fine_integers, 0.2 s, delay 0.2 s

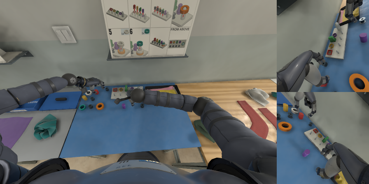R 478 51 101, -1 0 -100, 95 33 -1, 46, tips 15 16 124, 24 77 125, 6 77 125, -10 40 66, -21 39 60. L 581 306 103, 8 1 -100, -73 68 -6, 46, tips 15 -16 124, 24 -77 125, 6 -77 125, -10 -40 66, -21 -39 59. Base. Head 0 52. Camera 125 0 658, 62 0 -79, 0 -100 0
47806,5071,10053,-18204,-25519,59,4627,1522,1605,12403,2358,7747,12531,587,7718,12486,-989,4018,6590,-2139,3934,5972,58104,30589,10294,-12318,28026,-411,4599,1489,-1618,12406,2419,-7704,12490,618,-7730,12515,-975,-4009,6588,-2124,-3893,5927,0,0,0,-4,9073

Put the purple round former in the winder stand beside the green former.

48014,8983,9050,-18215,-25529,23,4616,1538,1592,12403,2355,7736,12607,586,7725,12482,-991,4020,6599,-2112,3937,5981,56618,36892,9772,-16000,26531,-141,4579,1498,-1603,12406,2416,-7710,12488,615,-7737,12511,-985,-4025,6518,-2098,-3910,5855,13,0,-1,7,9073
